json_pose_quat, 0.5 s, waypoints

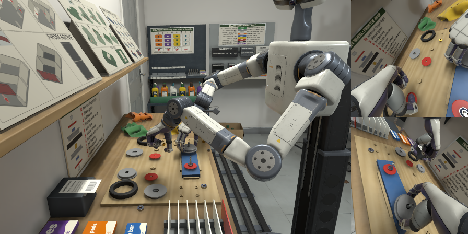R 469 -83 57, 0 -1 -100, 81 59 -1, 64, tips 15 7 124, 23 86 126, 7 87 125, -10 43 56, -22 42 51. L 591 73 108, 1 3 -100, -78 62 1, 20, tips 17 -22 107, 17 -71 107, 7 -44 74, -10 -40 66, -21 -40 59. Base. Camera 550 966 522, -2 -96 -29, -100 3 -2
{"right": {"position": [0.469, -0.083, 0.057], "rotation": [0.003, 0.454, 0.891, -0.004], "gripper": 0.064, "thumb": [0.015, 0.007, 0.124], "index": [0.023, 0.086, 0.126], "middle": [0.007, 0.087, 0.125], "ring": [-0.010, 0.043, 0.056], "little": [-0.022, 0.042, 0.051]}, "left": {"position": [0.591, 0.073, 0.108], "rotation": [0.014, -0.433, 0.901, 0.012], "gripper": 0.020, "thumb": [0.017, -0.022, 0.107], "index": [0.017, -0.071, 0.107], "middle": [0.007, -0.044, 0.074], "ring": [-0.010, -0.040, 0.066], "little": [-0.021, -0.040, 0.059]}, "base": [0.000, 0.000, 0.000]}

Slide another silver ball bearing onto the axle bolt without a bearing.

{"right": {"position": [0.469, -0.084, 0.057], "gripper": 0.050, "thumb": [0.015, 0.019, 0.124], "index": [0.023, 0.081, 0.126], "middle": [0.006, 0.080, 0.125], "ring": [-0.010, 0.042, 0.056]}, "left": {"position": [0.709, 0.077, 0.100], "rotation": [0.032, -0.441, 0.897, 0.017], "thumb": [0.016, -0.023, 0.107], "index": [0.017, -0.072, 0.107], "little": [-0.021, -0.039, 0.060]}}
